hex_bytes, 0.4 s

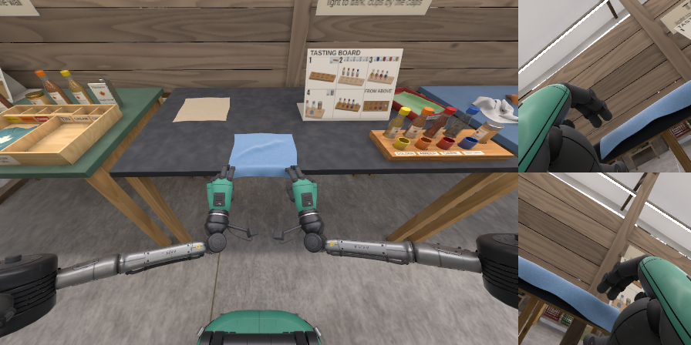R 105 458 395, -19 41 89, 0 -91 42, 50, tips 15 14 124, 24 79 126, 6 79 125, -10 40 66, -22 39 60. L -97 452 395, 5 41 91, 1 91 -42, 50, tips 15 -14 124, 24 -79 125, 6 -79 125, -10 -40 66, -21 -39 59. Base. Head 0 38. Camera 448, 0 73 68, 100 0 0

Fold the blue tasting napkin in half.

7BC88E8F98008008007938008008008008008008008008008008008008008008008037558DF8008008007A0800800800800800800800800800800800800800800800800800800800800
